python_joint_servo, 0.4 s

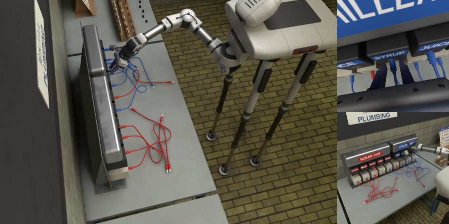R joints 66 108 -93 93 -94 53 34, 889 -178 208, 63 -3 -77, -1 -100 2, 30. Torso joints 663. Base. Camera 936 1148 1640, -17 -55 -82, -97 25 3
arm.servo_j([1.160, 1.885, -1.618, 1.631, -1.648, 0.919, 0.599])
arm.gripper.move(0.030)
torso.move(0.663)
base.move(0.000, 0.000, 0.000)

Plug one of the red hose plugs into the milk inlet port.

arm.servo_j([1.191, 1.898, -1.602, 1.675, -1.637, 0.928, 0.614])
